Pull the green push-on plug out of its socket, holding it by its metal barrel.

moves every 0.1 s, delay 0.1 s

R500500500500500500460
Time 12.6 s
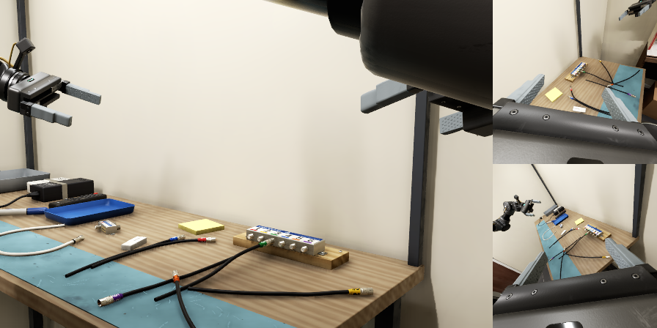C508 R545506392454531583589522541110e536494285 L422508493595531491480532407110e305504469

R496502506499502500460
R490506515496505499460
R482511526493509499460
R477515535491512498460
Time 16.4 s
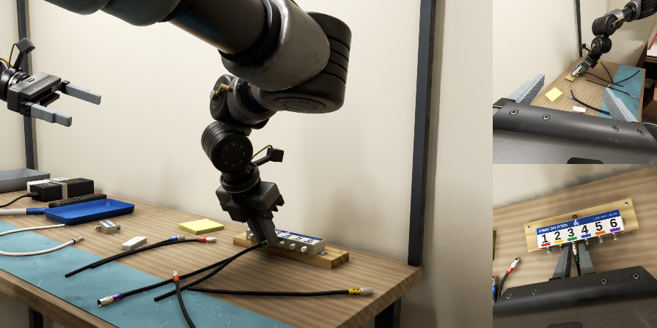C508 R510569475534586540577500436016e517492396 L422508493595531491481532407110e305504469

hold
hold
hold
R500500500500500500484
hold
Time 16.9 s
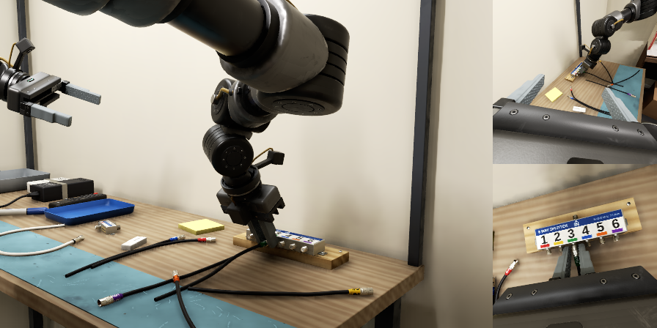C508 R511570476534585540577500436016e516492396 L422508493595531491480532407110e305504469

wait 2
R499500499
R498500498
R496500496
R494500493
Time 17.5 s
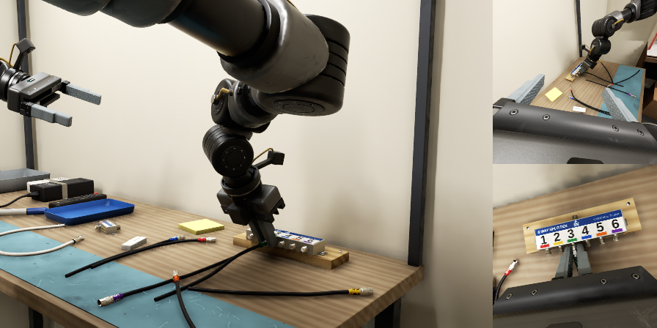C508 R511570476534585540577500436010e516492395 L422508493595531491480532407110e305504469

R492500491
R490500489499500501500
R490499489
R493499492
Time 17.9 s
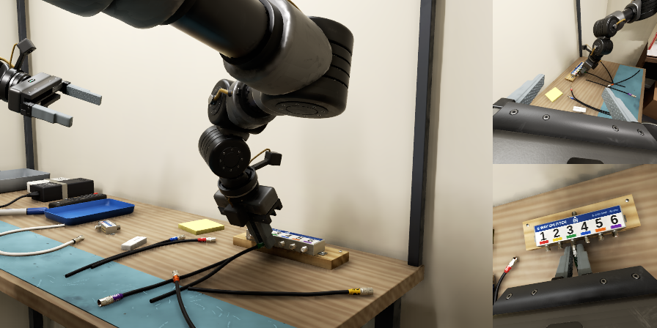C508 R509570473534585540577500436010e517493395 L422508493595531491480532407110e305504469

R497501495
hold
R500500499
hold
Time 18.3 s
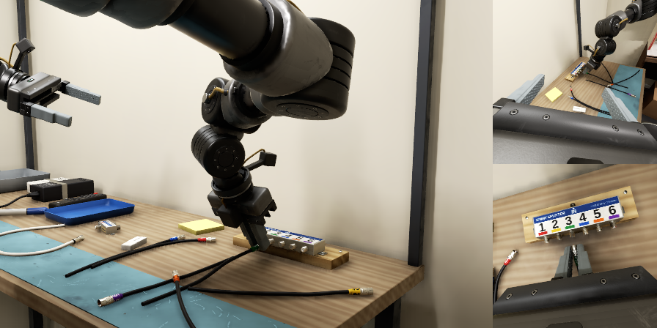C508 R507570471534585540577500436011e517493394 L422508493595531491481532407110e304504469

hold
R498503497499500501500
R496507494497500503500
R496511494496500504500
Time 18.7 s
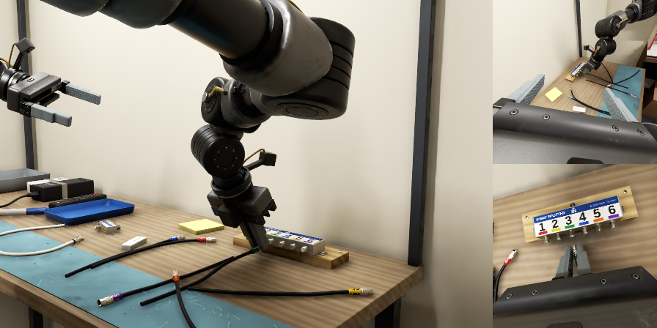C508 R506570471533586539577500436010e517493394 L422508493595531491480532407110e305504469

R497512496496500503500
R498510498497500502500
R499506499
R499505500499499501500
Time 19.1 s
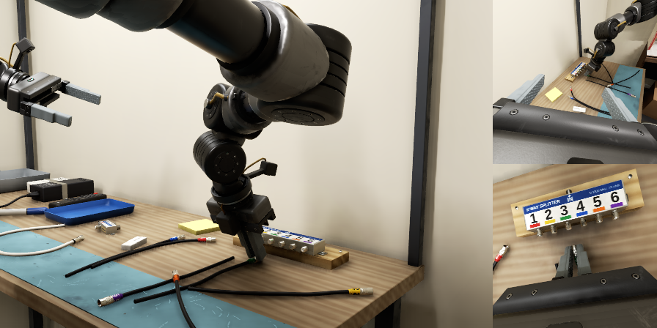C508 R505574469530589535576500435010e516495394 L422508493595531491481532407110e305504469

hold
hold
R500505500499500501519
hold
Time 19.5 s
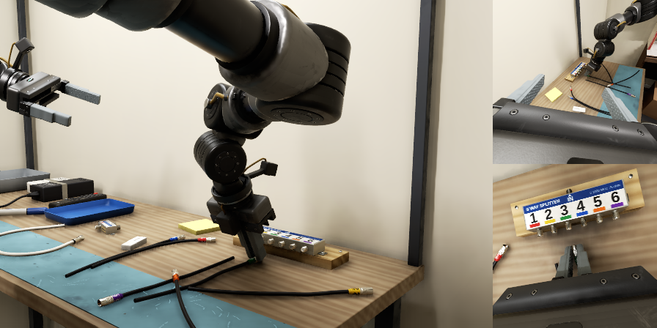C508 R505574469529589535577500436010e516495394 L422508493595531491481532407110e305504469

hold
hold
R500500500
R499495500501500500500
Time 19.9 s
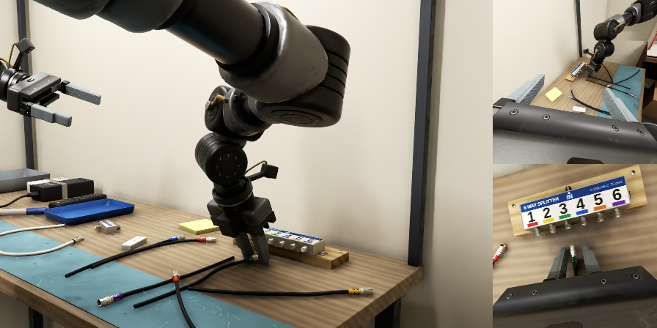C508 R505575469529590534577500436028e516495394 L422508493595531491481532407110e304504469

R499487499
R497475496502500499500
R494464492503500498500e508481500
R490460487503500497500e507470504
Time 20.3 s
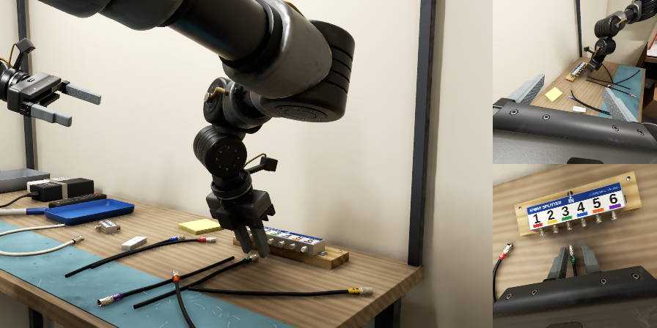C508 R504570468529589535577501436029e518493394 L422508493595531491480532407110e305504469

R487460484502500497500e506461507
R486468484502500498500e501463508
R489476487e500470506
R494487491500501499500e499481505
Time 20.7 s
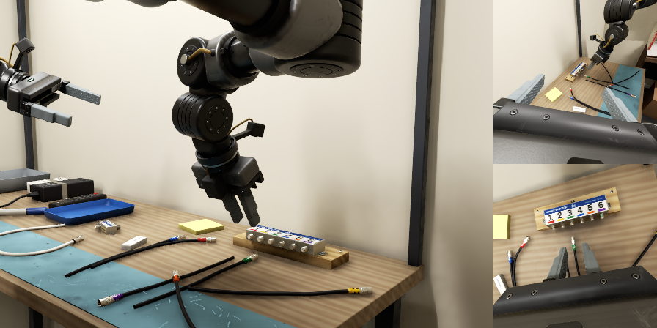C508 R500555463532586540577501436029e520480396 L422508493595531491480532407110e305504469

hold
hold
R500500500
hold
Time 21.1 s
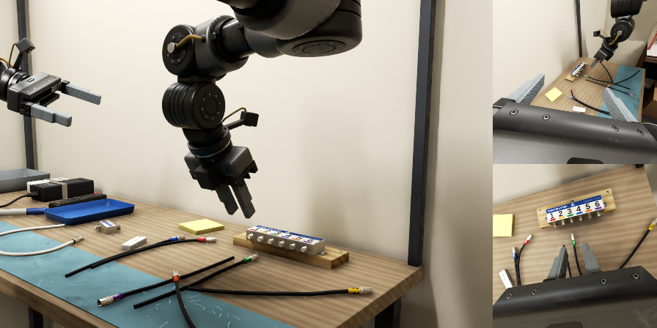C508 R498551460533586539576500435029e520475397 L422508493595531491480532407110e305504469

hold
hold
hold
hold
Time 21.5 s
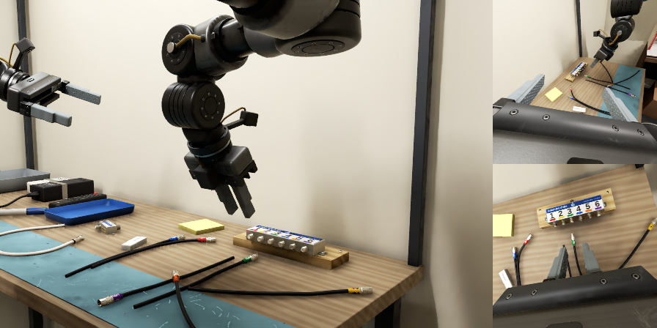C508 R498551460533586539576500435029e520475397 L422508493595531491480532407110e305504469

hold
hold
hold
hold
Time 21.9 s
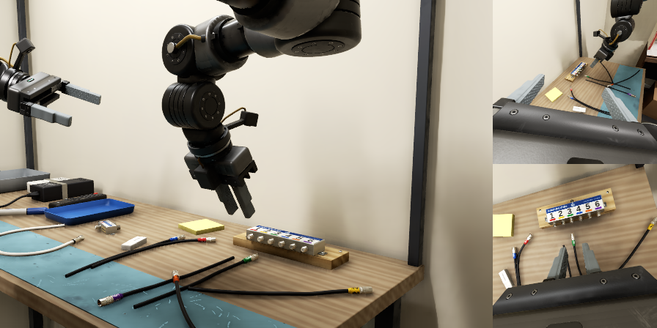C508 R498551460533586539576500435029e520475397 L422508493595531491480532407110e305504469

hold
hold
hold
hold
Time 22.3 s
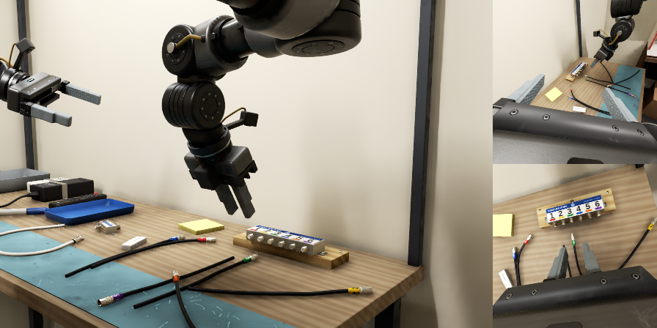C508 R498551460533586539576500435029e520475397 L422508493595531491480532407110e305504469

hold
hold
hold
hold
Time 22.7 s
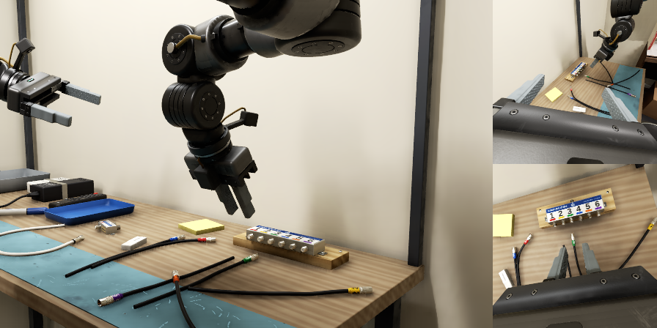C508 R498551460533586539576500435029e520475397 L422508493595531491480532407110e305504469

done
